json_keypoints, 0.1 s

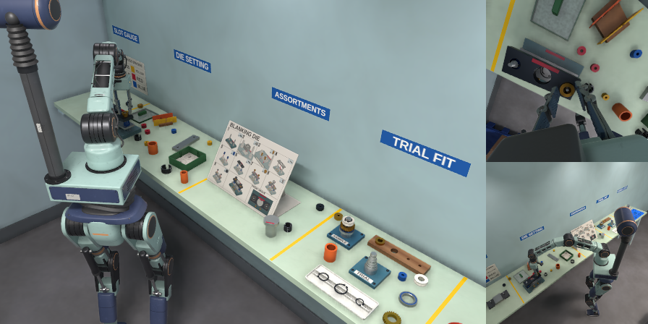R 669 158 137, 0 1 -100, 7 -100 -1, 40. Base. Camera -1271 -638 1089, 84 8 -53, 9 -100 0
{"arm": {"points": [668.4, 157.1, 257.5, 666.8, 187.9, 137.6, 671.1, 127.8, 137.3]}, "base": [0.0, 0.0, 0.000]}

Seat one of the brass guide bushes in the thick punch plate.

{"arm": {"points": [668.4, 157.3, 260.5, 666.5, 191.3, 140.6, 671.4, 124.4, 140.3]}}
